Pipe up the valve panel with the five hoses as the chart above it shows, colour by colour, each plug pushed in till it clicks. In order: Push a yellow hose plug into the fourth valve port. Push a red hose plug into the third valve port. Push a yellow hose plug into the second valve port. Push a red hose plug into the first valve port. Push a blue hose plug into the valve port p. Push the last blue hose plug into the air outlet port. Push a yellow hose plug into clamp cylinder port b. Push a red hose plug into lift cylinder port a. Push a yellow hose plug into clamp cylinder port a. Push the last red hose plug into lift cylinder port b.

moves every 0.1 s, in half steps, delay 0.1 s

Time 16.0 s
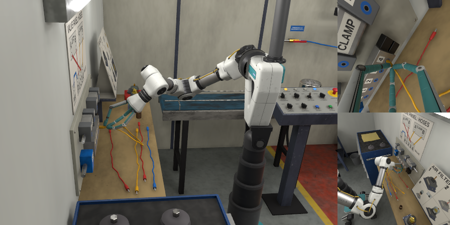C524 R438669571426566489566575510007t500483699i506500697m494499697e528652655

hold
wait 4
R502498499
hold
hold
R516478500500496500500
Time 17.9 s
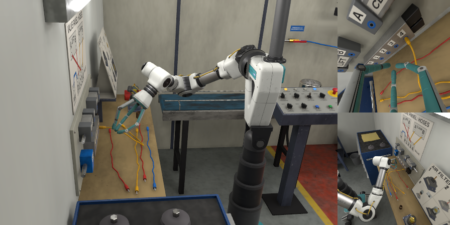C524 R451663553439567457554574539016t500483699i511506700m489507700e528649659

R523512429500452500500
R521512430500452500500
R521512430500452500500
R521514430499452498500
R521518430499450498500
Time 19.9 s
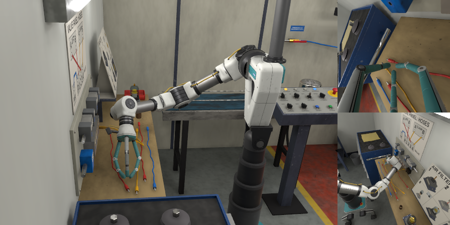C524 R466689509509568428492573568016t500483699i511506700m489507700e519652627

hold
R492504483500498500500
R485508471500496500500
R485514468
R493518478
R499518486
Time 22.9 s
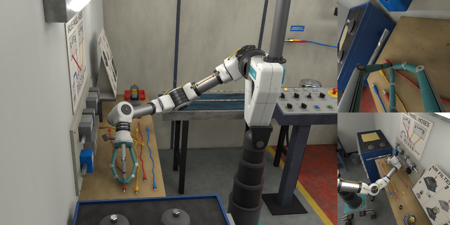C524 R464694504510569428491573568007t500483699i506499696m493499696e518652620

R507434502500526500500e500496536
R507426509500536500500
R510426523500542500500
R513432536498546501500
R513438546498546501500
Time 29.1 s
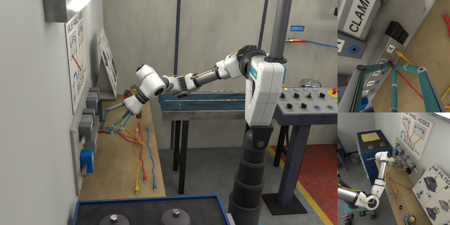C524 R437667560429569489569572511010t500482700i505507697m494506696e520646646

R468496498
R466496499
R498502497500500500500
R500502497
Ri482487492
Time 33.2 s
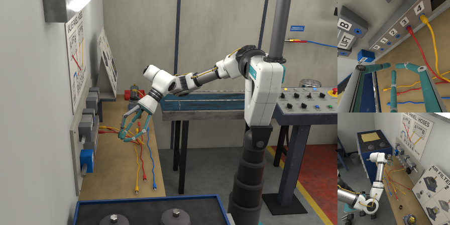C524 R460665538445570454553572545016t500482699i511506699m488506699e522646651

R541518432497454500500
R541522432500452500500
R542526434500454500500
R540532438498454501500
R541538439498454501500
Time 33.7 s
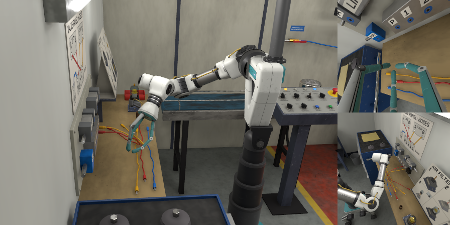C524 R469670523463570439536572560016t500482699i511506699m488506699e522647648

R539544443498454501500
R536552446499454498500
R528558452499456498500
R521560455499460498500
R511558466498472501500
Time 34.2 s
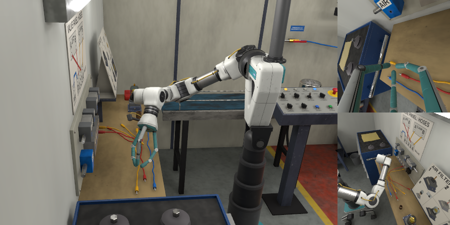C524 R478679511485570430515572568016t500482699i511506699m488506699e522651642

R506552472
R504536482
R503518490
hold
hold
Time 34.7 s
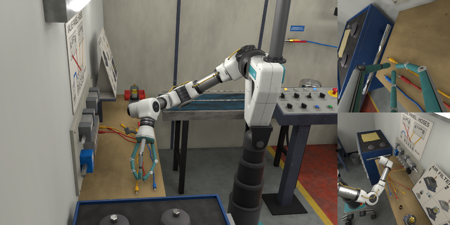C524 R480689506494569428506572569016t500482699i511506699m488506699e523655637

hold
hold
R490504487500498500500
R480510480
R480514478
R488516481
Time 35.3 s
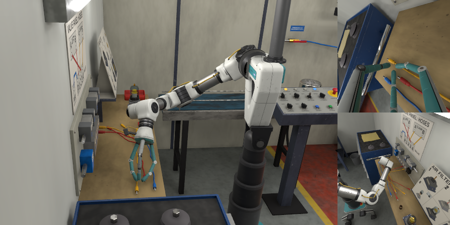C524 R478690505494569428506572569016t500482699i511506699m488506699e523655635

R497516487
R501516492
R502512493
R502506496
Ri501501500
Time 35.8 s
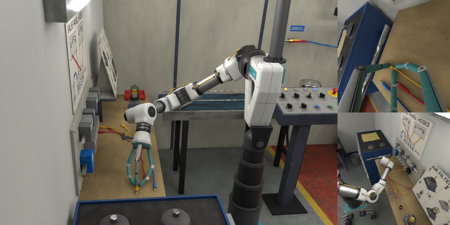C524 R476693502494569428506572569016t500482699i511506699m489506699e523656632

Ri502502501m500502500
Ri503503502m500503501
Ri503504502m500505501
Ri482491494m521492493
Ri480490493m521491492
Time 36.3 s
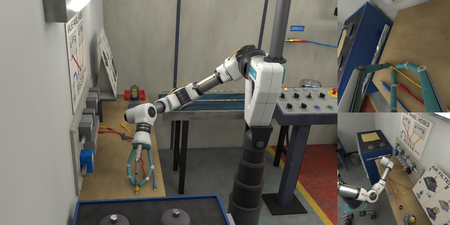C524 R476693502494569428506573569016t500482699i511506699m489506699e523656632

Rm518492492
Ri485495494m516496493
hold
Ri485497494
hold
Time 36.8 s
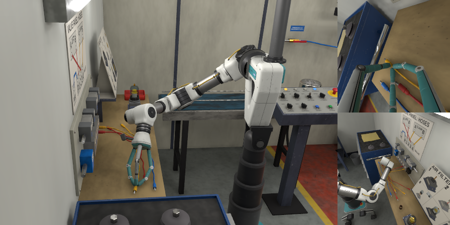C524 R476694502494569428506572569007t500482699i506499698m494499697e523656632

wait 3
R502474499500506500500
R499450506500514500500
R493438526501526502500
R485442552501538502500
R477454571501544502500
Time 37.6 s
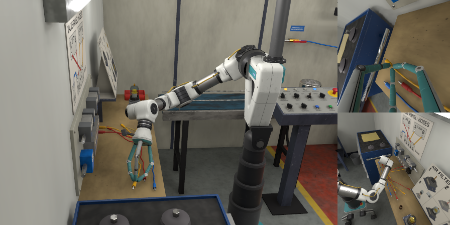C524 R475688504489569428510572568007t500482699i506499698m494499697e522654634

R472462581500548500500
R472468581500548500500
R471470576502550499500
R474472567502550499500
R476474557500550500500
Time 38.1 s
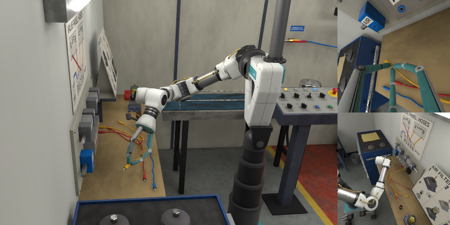C524 R468680520466569436532572561007t500482699i506499698m494499697e524651647

R478476550501550502500
R480476546501550502500
R479474545501550502500
R479472545500550500500
R482472545500550500500
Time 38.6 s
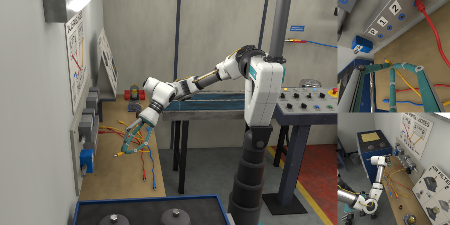C524 R462675533446569452551572546007t500482699i506499698m494499697e525651649

R484470548501552502500
R489468547501552502500
R490468546501550502500
R484474541501550502500e477482475
R472482532501548504500e466460476
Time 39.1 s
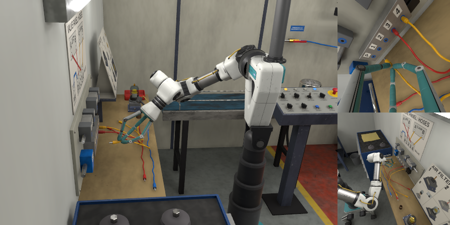C524 R458670544432569473564573525007t500482699i506499698m495499697e523651645

R460492517501540504500e459448477
R454500503501530502500e461448480
R465504497e473464485
R482502496500508500500
hold
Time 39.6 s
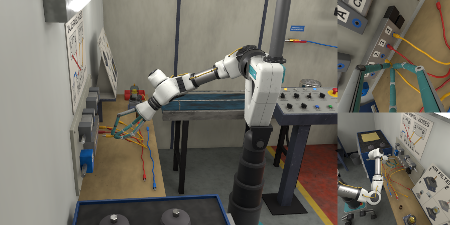C524 R450668549427568492567573507007t500482699i506499698m495499697e516643640

hold
hold
R498496497502500496500e494488499
R492494496502500493500e488476497
R488494494501500489500e482468494
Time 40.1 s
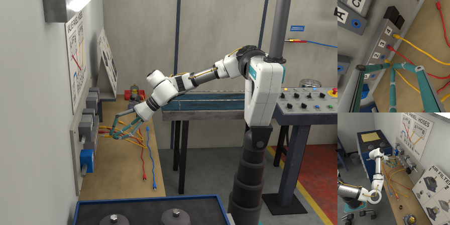C524 R449669549427568493568573507007t500482699i506499698m495499697e516642640

R485494494501502489500e482466494
R485496494e485468497
R485494494501500494500e487470500
R485496497e488472504
R485496497e490474503
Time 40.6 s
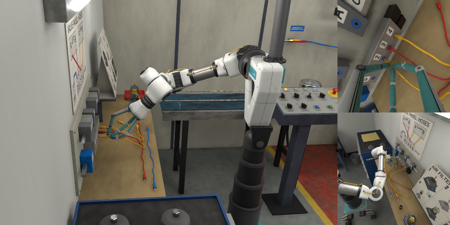C524 R446668549431573494572569507007t500482699i506499698m495499697e512635639

R482496496e492480503
R482494496
R481494495
R479494496
hold
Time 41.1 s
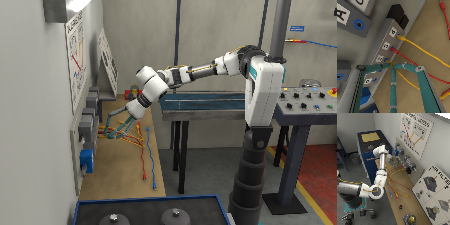C524 R443668548432573494573568507007t500482699i507501698m495502697e510632639

hold
hold
hold
R490498497
R488498497
R483496495
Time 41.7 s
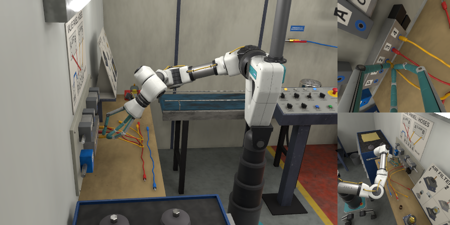C524 R441668548433574494573568507008t500482699i507503698m495503698e510631638

R479496496
R476494496
R475494497
R473494498
R472494497
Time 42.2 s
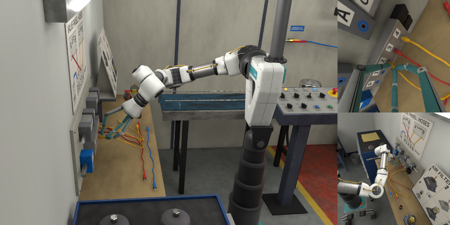C524 R440667548433574494574567507012t500482699i506508698m495507698e510631637

R470496498m516490493
R472494497i484489494m517490493
R470496498i483489494m517490493
R468498498m518489492
Ri482487493
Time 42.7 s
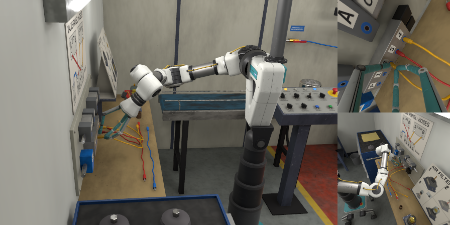C524 R437666547433574494574567508017t500482699i507512699m496512698e509630636

R498502497500500500500
hold
hold
Ri482489493m518489492
hold
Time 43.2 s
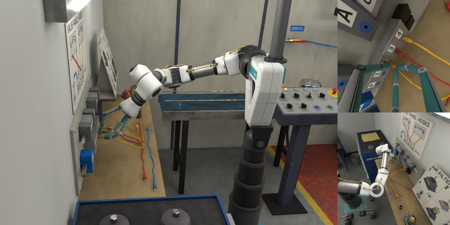C524 R438667547434575494575566508014t500482699i507510699m497510698e509630636

hold
Ri482491493
R499500498
R504502499
R504502499
hold
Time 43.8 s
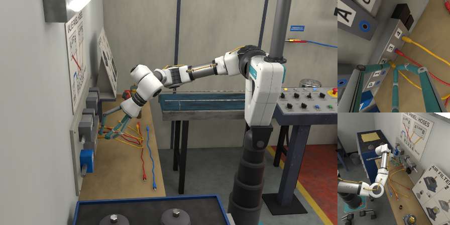C524 R439667547434575494574566508013t500482699i508509699m497508698e509630636

Ri481493494
R499500498
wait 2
Ri502499500m495499501
Ri503499501m493499502
Ri503500501
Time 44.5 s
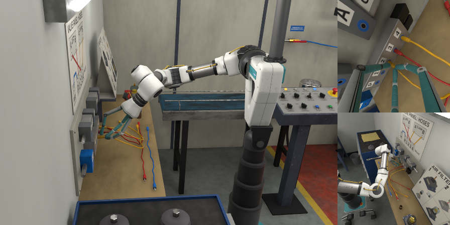C524 R439667548434575494574566508011t500482699i508507699m496507698e509630637

Ri502499500m496500501
Rm498501500
hold
hold
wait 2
R516478500500498500500
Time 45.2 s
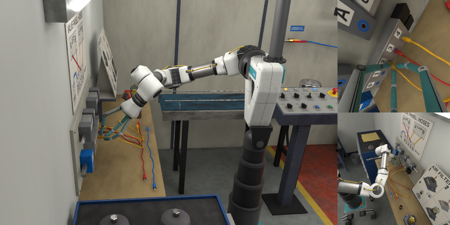C524 R439668547433574494574567507017t500482699i512507699m489507699e510630637

R531462501500492500500
R547456498500480500500
R556466494500466500500
R558480487498458501500
R559492481498454501500
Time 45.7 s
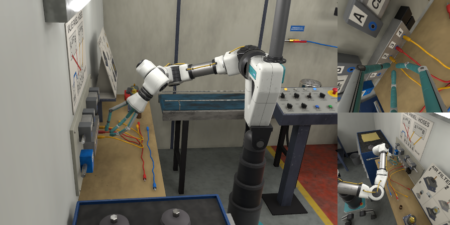C524 R446662547435574485572567517017t500482699i512507699m489507699e510629641

R560504476498454501500
R557510473498452501500
R556514471498452501500
R555514472498452501500
R555518472498452501500
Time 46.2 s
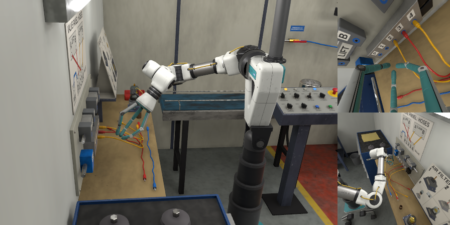C524 R458663540442573464562568539017t500482699i511507699m489507699e514631651

R555520472498452501500
R553522473497452500500
R553524473497452500500
R551528475497452500500
R549534479498452501500
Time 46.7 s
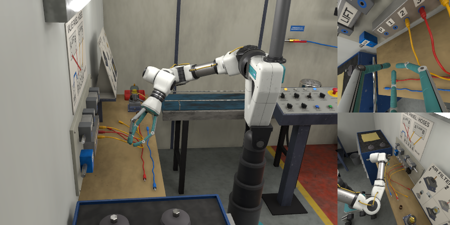C524 R470668534458573446545569557017t500482699i511507699m489507699e519634657

R546538481498452501500
R543542484498452501500
R539546487497452502500e519516518
R534552486496452501500
R526554485496454501500
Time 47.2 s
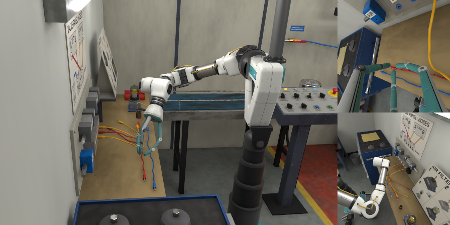C524 R480676530478572434523570568017t500482699i511507699m489507699e522637661

R519558482497456500500
R511556479498468501500
R505554478
R504536482
R503518490
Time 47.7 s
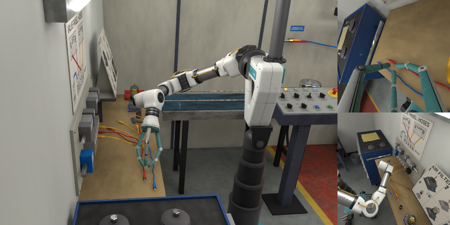C524 R484688526494571430506570571017t500482699i512507699m489507699e524643658

hold
hold
hold
R496502488
R490506480500502500500
R491512479
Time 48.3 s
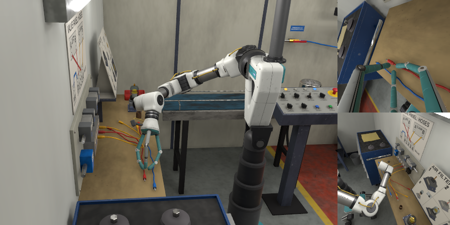C524 R483690525494571430506571571017t500482699i511507699m489507699e524644657

R495516484
R499518488
R501516492
R502510493
hold
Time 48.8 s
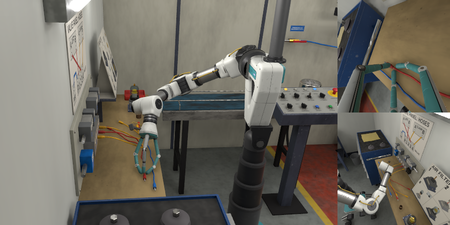C524 R482693522493571430507571570017t500482699i511506699m489507699e523646654

hold
Ri485492495m514492495
Ri478489492m521489492
hold
Rm517494493
hold
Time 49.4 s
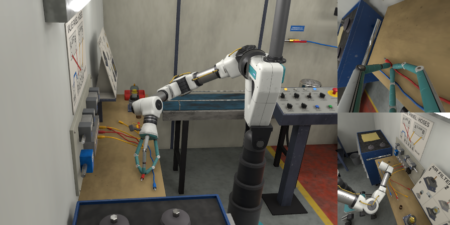C524 R482694522493571430507571571007t500482699i506498697m494498697e524646654

hold
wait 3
R502476499500506500500
R500452500500514500500
R488432507501526502500
R474430515501538502500
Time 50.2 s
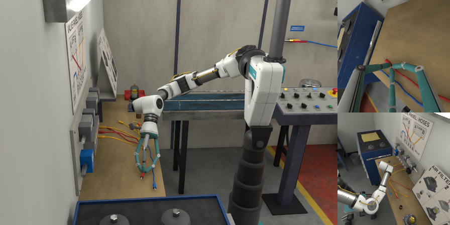C524 R482691522491571430509571570008t500482699i506498697m494498697e523645654

R459434525500544500500
R450440530500548500500
R444446532500548500500
R444450532501548502500
R455460523500548500500
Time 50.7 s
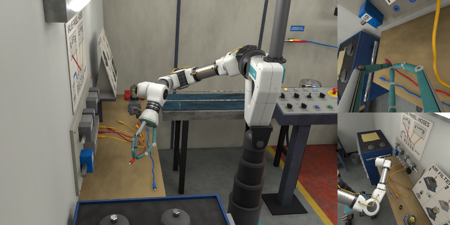C524 R472678528471571436529571565008t500482699i506498697m494498697e521638658

R470472516500550500500
R479478509500550500500
R482482506501550502500
R484482505501550502500
R484482505501550502500
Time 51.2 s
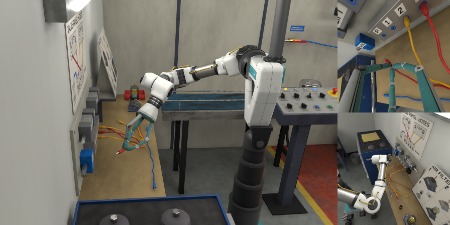C524 R463672533451571449549571551008t500482699i506498697m494498697e519636655

R484484505501550502500t500500501
R484484505501548502500
R484484505500548500500
R483484508500550500500t500501500
R486488511501550502500t500502499e479492445
